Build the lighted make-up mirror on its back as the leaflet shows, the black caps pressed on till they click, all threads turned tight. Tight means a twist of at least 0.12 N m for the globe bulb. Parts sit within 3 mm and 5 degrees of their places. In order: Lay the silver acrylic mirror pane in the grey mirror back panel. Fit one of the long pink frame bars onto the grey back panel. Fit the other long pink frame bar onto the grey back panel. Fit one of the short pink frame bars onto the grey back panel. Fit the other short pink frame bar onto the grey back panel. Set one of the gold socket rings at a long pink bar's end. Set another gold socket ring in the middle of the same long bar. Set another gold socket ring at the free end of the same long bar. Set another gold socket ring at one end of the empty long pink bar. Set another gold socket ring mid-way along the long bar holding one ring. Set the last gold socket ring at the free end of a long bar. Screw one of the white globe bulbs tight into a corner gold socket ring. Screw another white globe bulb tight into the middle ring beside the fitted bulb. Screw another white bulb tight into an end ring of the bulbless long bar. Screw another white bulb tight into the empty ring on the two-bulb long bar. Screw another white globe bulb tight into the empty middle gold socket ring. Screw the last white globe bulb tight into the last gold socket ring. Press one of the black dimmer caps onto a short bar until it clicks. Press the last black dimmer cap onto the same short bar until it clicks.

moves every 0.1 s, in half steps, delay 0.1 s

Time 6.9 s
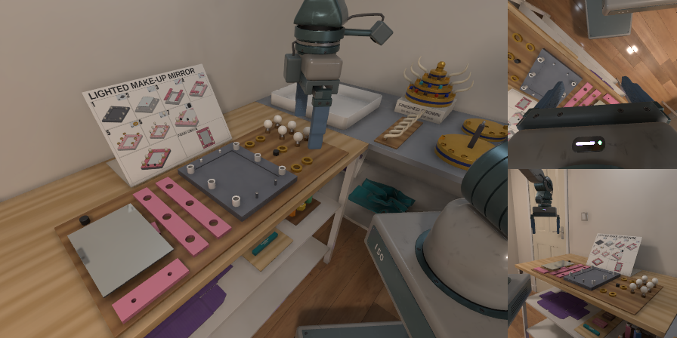C536 R525549358501600500504500400110e597454322

B510501470
R498500502 B515500456
B519500444
B522499433
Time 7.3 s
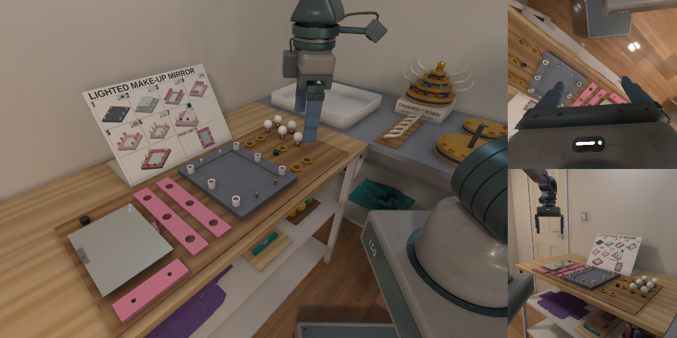C536 R524549364501600500496500400110e594454322

B524499423
B527498416
B529498412
R500500502 B529498409
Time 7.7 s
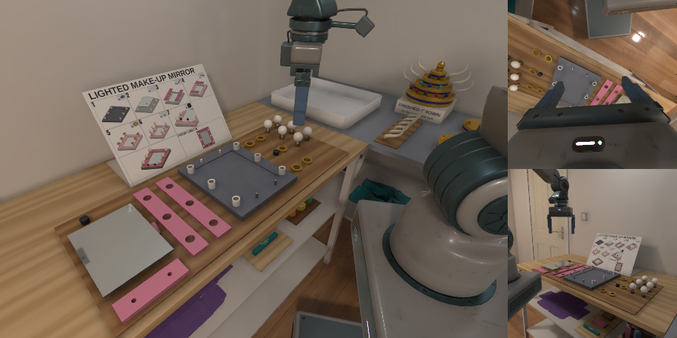C536 R526549382501600500474500403110e583454325

B529498409
B528497410
B527498415
B525498422
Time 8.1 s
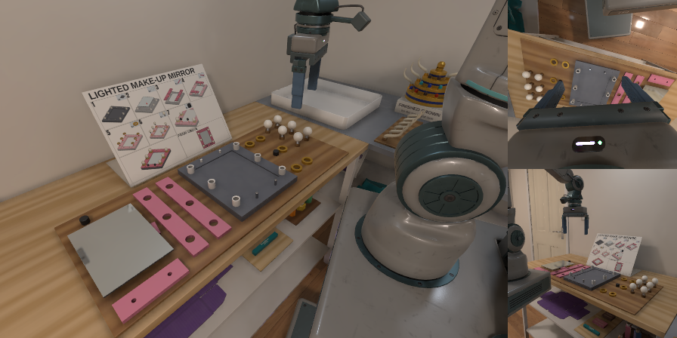C536 R532549399501600500452500412110e575454331

B523498433
R500500498 B520498442
B515499454
B511499468
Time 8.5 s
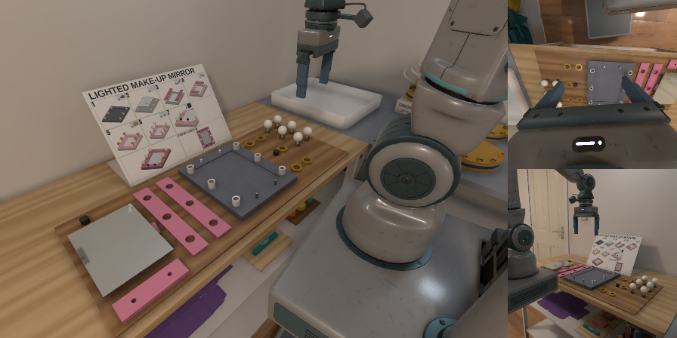C536 R538549410501600500438500421110e569454335

B506499481
hold
R498500500
hold
